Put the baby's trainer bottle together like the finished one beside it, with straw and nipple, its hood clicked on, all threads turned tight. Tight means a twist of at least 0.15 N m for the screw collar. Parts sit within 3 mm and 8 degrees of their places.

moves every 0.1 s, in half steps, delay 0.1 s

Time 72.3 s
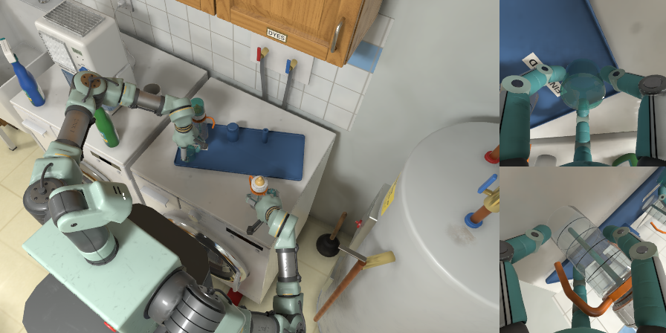C558 R512797405477567570478426563066t500450647i534516652m467512652e526783298 L447804457500600499485500401047t500532646i527485646m473484646e385713447

Li468518481
L499490497
L499478497m531520481
L505456494
L515434485
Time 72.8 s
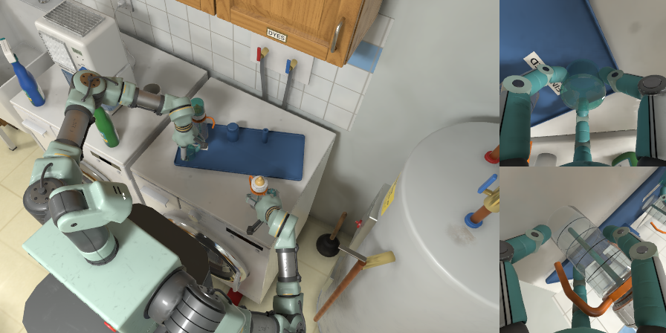C558 R512797405477567570478426563066t500450647i534516652m467512652e526783298 L447801457500600500485500401044t500530646i526485646m474484646e384711447

L533414472
L555400456
L574398442
L585402432
L593408427
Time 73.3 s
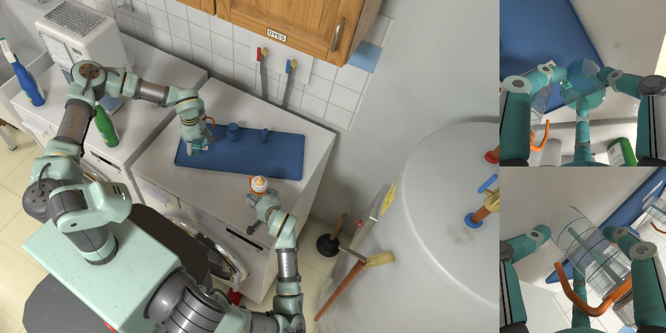C558 R512797405477567570478426563066t500450647i534516652m467512652e526783298 L458783449501600500485500401044t500530646i526485646m474485646e391701447

L596414424
L600418422
L604422419
L605428417
L605432415
